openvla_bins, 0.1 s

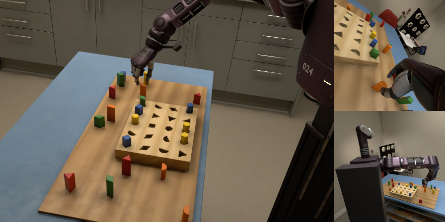R -85 -106 1179, -9 81 57, -73 34 -59, 16, tips 13 19 104, 13 60 106, 6 36 62, -8 34 56, -18 33 49. Base. Camera 675, 8 -81 -58

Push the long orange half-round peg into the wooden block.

128 131 130 128 127 127 31 128 128 128 128 126 128 128 128 128 128 128 128 128 128 128 128 128 128
